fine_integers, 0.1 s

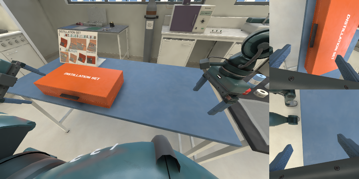R 404 -188 178, -3 14 -99, 97 22 0, 110. L 275 479 207, 52 -1 -86, 86 -2 52, 110. Base. Head 14 44. Camera 109 20 458, 70 17 -69, 24 -97 0
40436,-18834,17800,-18886,-23698,-1379,11000,27544,47901,20734,19350,18905,5282,11000,0,0,0,2451,7677

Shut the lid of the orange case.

done
